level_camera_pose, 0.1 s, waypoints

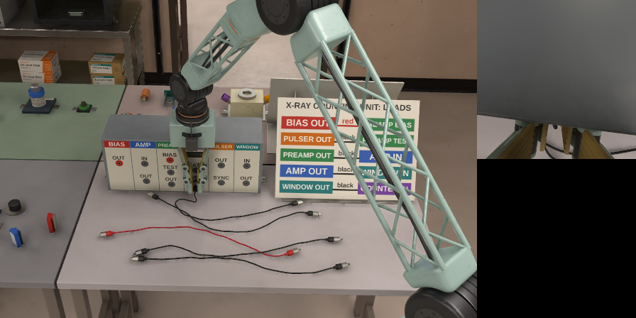R -108 1030 1299, 0 100 4, 100 0 -1, 13. Camera 1087, 1 58 81, 100 -2 0
R473757575500600504600500499013

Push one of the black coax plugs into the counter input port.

R473757581500600505600500499000
